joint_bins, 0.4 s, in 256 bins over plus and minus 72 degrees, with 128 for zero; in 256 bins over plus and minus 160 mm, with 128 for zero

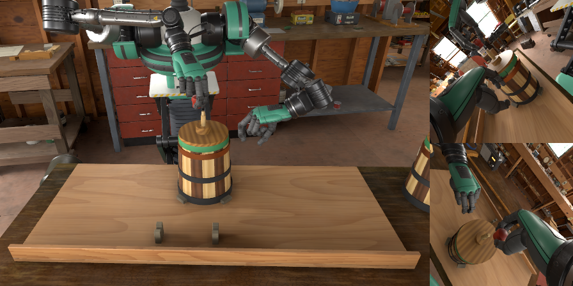R joints 119 29 -98 108 77 -69 63, 483 27 1077, 0 -1 -100, 93 36 0, 16, tips 16 30 124, 25 62 126, 6 61 125, -10 42 56, -22 41 51. L joints 55 42 -33 77 111 -93 -74, 506 184 961, -4 -34 -94, 14 93 -34, 36, tips 15 -22 125, 23 -72 125, 6 -73 125, -10 -40 66, -21 -39 60. Torso joints 256. Base. Camera 1305 -15 1440, -85 9 -52, 11 99 -1

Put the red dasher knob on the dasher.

128 125 128 128 128 128 130 2 128 128 128 128 128 128 128 128 128 128 128 128 128 128 128 128 128 128 128 128 128 128 94 128 128 128 128 128 128 128 128 128 128 128 128 128 128 128 128 128 128 128
